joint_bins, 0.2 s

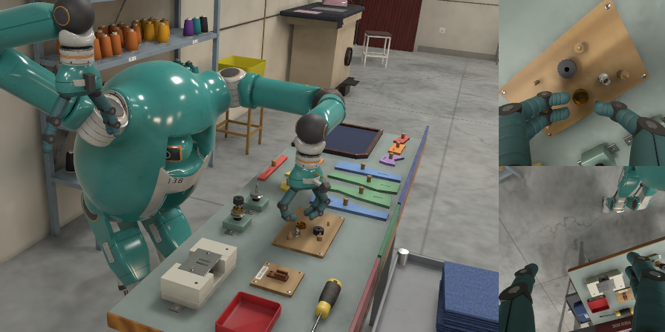R joints 79 139 -26 112 -44 105 109, 285 -419 1126, 0 0 -100, 0 100 0, 126, tips 0 -75 146, 12 74 147, -12 74 147. L joints 113 39 -70 85 -89 94 -41, 534 15 880, 0 -1 -100, -36 -93 1, 30, tips 0 24 130, 12 -23 131, -12 -23 131. Torso joints 381. Base. Camera 1158 -962 1495, -58 71 -39, 76 65 6

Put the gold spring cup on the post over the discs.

128 128 128 128 128 128 128 255 128 128 128 128 128 128 128 128 128 125 128 126 129 125 125 130 61 128 128 128 128 128 128 128 128 128 128 128 128 128
